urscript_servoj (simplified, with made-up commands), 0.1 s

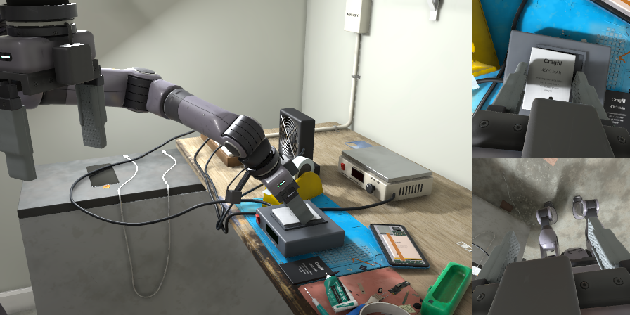R joints 120 -5 -92 68 -61 97 -105, 398 66 326, 0 0 -100, 0 -100 0, 94. L joints 59 67 -69 87 44 -70 71, 524 537 64, 39 43 -81, 70 -71 -4, 62. Torso joints 321. Camera 769 -274 497, -40 84 -36, 90 43 0
right: servoj([2.0954, -0.0952, -1.5970, 1.1784, -1.0581, 1.6955, -1.8397])
right: rq_move(0)
left: servoj([1.0302, 1.1700, -1.2039, 1.5112, 0.7735, -1.2140, 1.2370])
left: rq_move(87)
set_torso([0.321])

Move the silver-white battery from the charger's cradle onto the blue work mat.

right: servoj([2.0964, -0.0922, -1.5961, 1.1832, -1.0577, 1.6948, -1.8377])
left: servoj([1.0452, 1.1913, -1.1855, 1.5336, 0.8042, -1.2346, 1.2185])
left: rq_move(93)
